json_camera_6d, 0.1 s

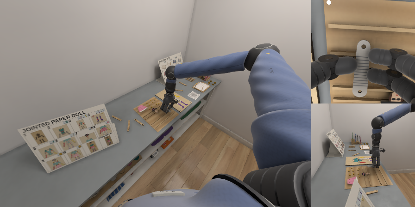R 109 57 930, 0 73 69, -73 47 -49, 13, tips 0 -20 159, 15 16 160, -15 16 160. Base. Camera 721, 0 -72 -69
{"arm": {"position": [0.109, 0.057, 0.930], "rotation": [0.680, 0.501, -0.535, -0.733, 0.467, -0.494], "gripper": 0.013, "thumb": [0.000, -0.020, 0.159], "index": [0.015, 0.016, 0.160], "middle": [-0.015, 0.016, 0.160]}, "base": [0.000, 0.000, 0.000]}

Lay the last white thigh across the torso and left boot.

{"arm": {"position": [0.142, 0.020, 0.970], "rotation": [0.665, 0.514, -0.542, -0.747, 0.467, -0.474], "gripper": 0.000, "thumb": [0.000, -0.017, 0.157], "index": [0.015, 0.014, 0.159], "middle": [-0.015, 0.013, 0.159]}, "base": [0.000, 0.000, 0.000]}
